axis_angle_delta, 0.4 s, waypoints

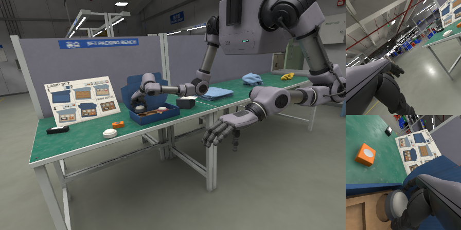R 492 -433 76, -19 -31 -93, 78 -63 5, 45, tips 16 6 125, 24 87 126, 5 45 63, -12 43 55, -28 40 51. L 360 280 110, 41 -3 -91, -90 14 -41, 96, tips 15 12 123, 26 -105 124, 5 -106 125, -16 -106 122, -40 -102 103. Base. Camera 677 728 410, -31 -89 -33, -93 35 -7

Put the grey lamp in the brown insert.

right position: 0.1 -0.2 -3.4; rotation: 0.30 -0.93 0.19 0.2; gripper: 3.0; thumb: 0.2 1.5 0.0; index: -0.1 -1.3 -0.1; middle: 0.0 0.0 0.0; ring: 0.0 0.0 0.0; little: 0.0 0.0 0.0
left position: 0.0 0.1 0.0; rotation: 0.95 0.30 0.10 0.1; thumb: 0.0 0.0 0.0; index: 0.0 0.0 0.0; middle: 0.0 0.0 0.0; ring: 0.0 0.0 0.0
base: 0.0 0.0 0.0
